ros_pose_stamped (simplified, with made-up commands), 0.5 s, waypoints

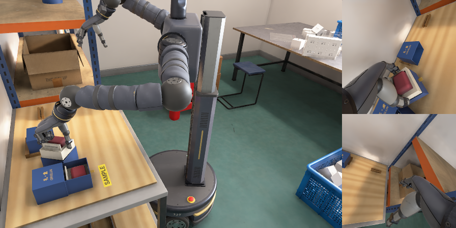R 440 40 313, 0 0 -100, 100 0 0, 96, tips 15 -12 123, 21 106 124, 4 106 125, -13 107 122, -28 104 102. L 463 507 105, -3 7 -100, -98 17 4, 76, tips 15 -2 125, 24 -92 126, 6 -92 125, -10 -42 56, -22 -42 51. Base. Camera 82 1177 676, -1 -84 -54, -100 -1 4
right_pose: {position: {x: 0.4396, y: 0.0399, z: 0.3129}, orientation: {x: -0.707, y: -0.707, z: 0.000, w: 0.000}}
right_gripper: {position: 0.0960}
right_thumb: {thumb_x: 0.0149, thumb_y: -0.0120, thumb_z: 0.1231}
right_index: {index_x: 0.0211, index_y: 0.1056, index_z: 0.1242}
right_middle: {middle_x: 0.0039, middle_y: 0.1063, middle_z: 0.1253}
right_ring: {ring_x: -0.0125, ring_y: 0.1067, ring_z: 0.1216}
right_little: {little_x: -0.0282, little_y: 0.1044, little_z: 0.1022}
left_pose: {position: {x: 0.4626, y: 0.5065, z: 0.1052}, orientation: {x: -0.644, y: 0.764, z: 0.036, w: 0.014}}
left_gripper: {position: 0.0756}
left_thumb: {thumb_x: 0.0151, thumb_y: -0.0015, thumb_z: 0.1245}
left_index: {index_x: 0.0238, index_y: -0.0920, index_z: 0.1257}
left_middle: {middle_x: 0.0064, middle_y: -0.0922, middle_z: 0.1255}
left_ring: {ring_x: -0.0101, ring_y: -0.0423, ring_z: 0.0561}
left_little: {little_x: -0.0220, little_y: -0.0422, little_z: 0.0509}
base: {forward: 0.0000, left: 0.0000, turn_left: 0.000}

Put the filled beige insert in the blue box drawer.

right_pose: {position: {x: 0.4396, y: 0.0400, z: 0.3129}, orientation: {x: -0.707, y: -0.707, z: 0.000, w: 0.000}}
left_pose: {position: {x: 0.4603, y: 0.5111, z: 0.0856}, orientation: {x: -0.644, y: 0.765, z: 0.004, w: 0.011}}
left_gripper: {position: 0.0608}
left_thumb: {thumb_x: 0.0151, thumb_y: -0.0139, thumb_z: 0.1255}
left_index: {index_x: 0.0228, index_y: -0.0856, index_z: 0.1257}
left_middle: {middle_x: 0.0063, middle_y: -0.0867, middle_z: 0.1251}
left_ring: {ring_x: -0.0105, ring_y: -0.0418, ring_z: 0.0567}
left_little: {little_x: -0.0216, little_y: -0.0422, little_z: 0.0508}
base: {forward: -0.0001, left: 0.0000, turn_left: 0.001}
